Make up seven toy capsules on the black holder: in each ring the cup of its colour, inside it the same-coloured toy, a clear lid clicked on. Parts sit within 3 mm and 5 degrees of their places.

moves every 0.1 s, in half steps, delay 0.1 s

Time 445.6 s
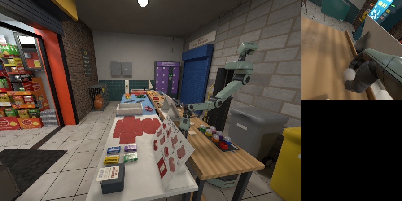C516 R577634436500600500450500413042t519525648i530587650m508587650r487548576e667572497

Rr500500497
Rt501514498i500493499r500501497
R500496500
R500482500r500501497
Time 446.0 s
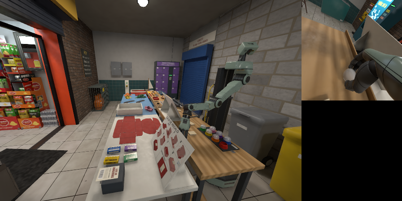C516 R577634436500600500450500413042t519525648i531586650m508586650r487549572e667572497

R503464499
R514440496t501515497r500501497
R525428491500502500500
R549444482500504500500
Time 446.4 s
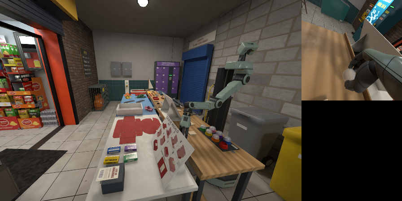C516 R579624435500600500450499414041t519525649i531586650m508586650r487550569e670575497

R569470475501506498500r500502499
R583486471501506498500
R593494465501506498500
R600500465501506498500
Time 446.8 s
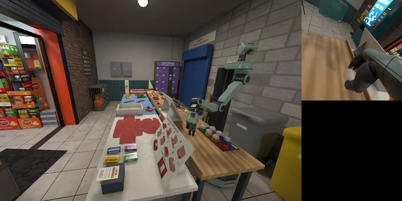C516 R594618430499600500446499416041t519525649i531586650m508586650r487552567e682587495

R601502463501506498500
R601502463501508498500
R601502463501508498500
R603502464501506498500
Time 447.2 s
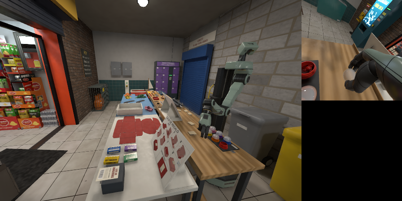C516 R616618423499600500441499419041t519525649i531586650m508586650r487552567e697598494

R603500464501506498500
R596504464499506497500
R587512468499506497500
R564520476501504498500
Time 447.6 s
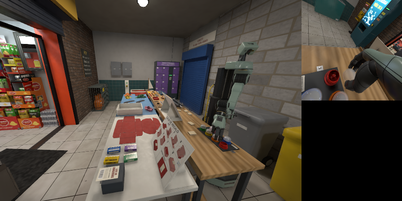C516 R638618415500600499437499422041t519525649i531586650m508586650r487552567e710604494

R533528486501502498500
R510524494
R502512501
hold
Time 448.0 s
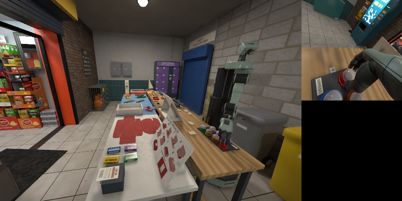C516 R645623413500600500436500423042t519525649i531586650m508586650r487552567e713605495

hold
hold
R498506499
R498512499
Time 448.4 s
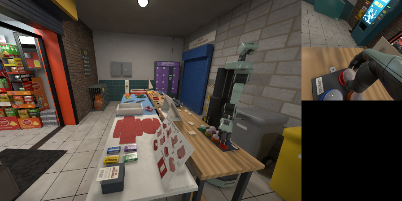C516 R645623413500600500436500423042t519524649i531586650m508586650r487552567e713605495

R498514499
R500512500
hold
hold
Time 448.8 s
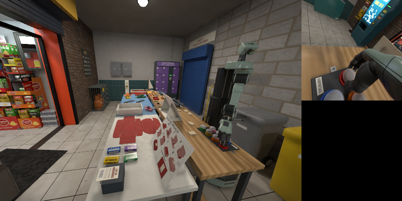C516 R645626413500600500436500423043t519524649i531586650m508587650r487552567e714606495

R500504500
hold
Rt503520496i499492498m499490497r500499501
Rt504532492i498486497m499485495
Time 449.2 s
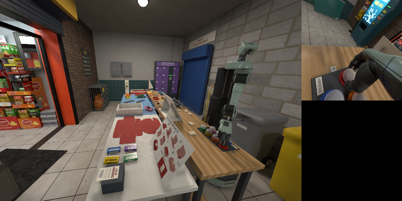C516 R645626413500600500436500423043t519524649i531586650m508587650r487552567e714606495

Rt504538488i498483495m499482493
Rt504539487i498481495m499480493
R500504500r500500499
R500512500
R500522500t504538488
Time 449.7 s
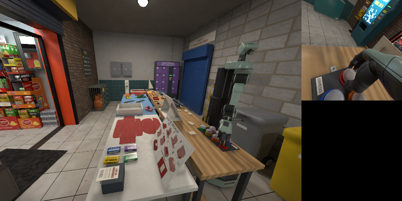C516 R645626413500600500436500423041t519525648i532585650m507586650r487551567e714606495

R500530500
R500536500
R500536500
R500532500
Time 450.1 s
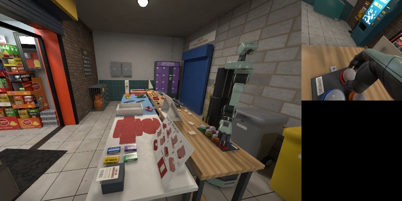C516 R645627413499600499436499423041t519525648i532585649m507585649r487551567e714606496

R500518500
R500504500
R500490500
R500480500
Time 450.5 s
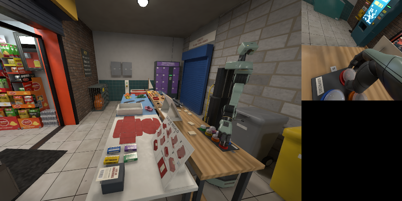C516 R645626413500600500436500423041t519525648i532585649m507585650r487551567e714606495

R500482500
R501492503
hold
hold
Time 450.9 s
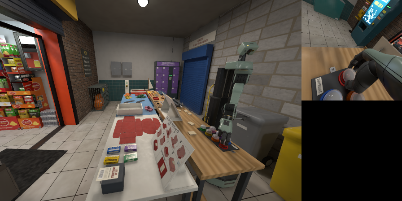C516 R645624413500600500436500423041t519525648i532585649m507585650r487551567e713605495

R501508498
R500514500
R500516500
R500514500t503530492i498486497m500485495
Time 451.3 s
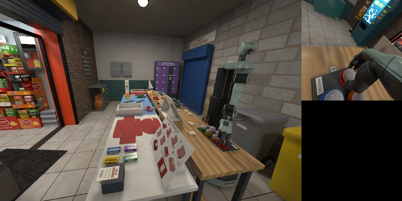C516 R645626413500600500436500423041t519525648i532585649m507585650r487551567e714606495

Rt501510498i499495499m500495498
Rt500499500i500501500m500501500
hold
Ri500501500m500501500
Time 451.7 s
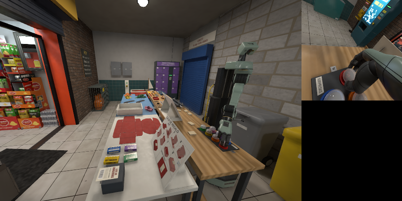C516 R645627413500600500436500423045t519522648i532586650m507587649r487551567e714606496

Rt501500500i500501500m500501500
Rt500498500i500503500m500503500
Rt500496500i500505500m500505500r500499504
Rt500497500r500497507
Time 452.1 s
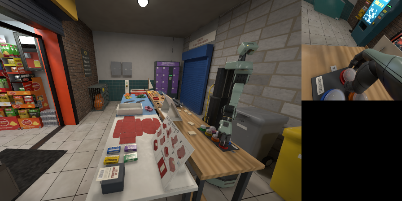C516 R645627413500600500436500423050t519521648i532590650m507590650r487551568e714606496

Rt500499500i499502500m501501500r500498509
Rt500501500r500499507
Rr500500505
R500500500t500502500r500500503
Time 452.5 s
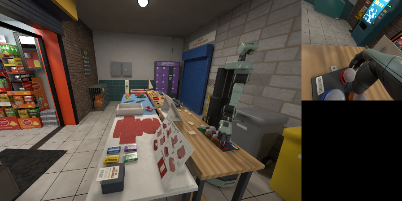C516 R645627413500600500436500423052t519520648i531592650m508591650r487549578e714606496

hold
Rr500500501
R500498500t500498500i500502500m500503500
R502484501t500494500i500505500m500506500
R502466505t500491500i500509500m500509500
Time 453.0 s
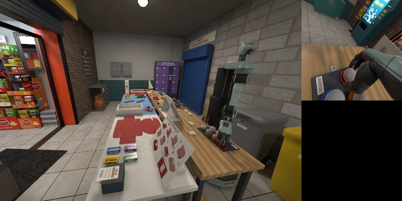C516 R645626413500600500436500423055t519519648i531594650m508594650r487549579e714606495

R506446517
R512432532
R520430550
R526436565
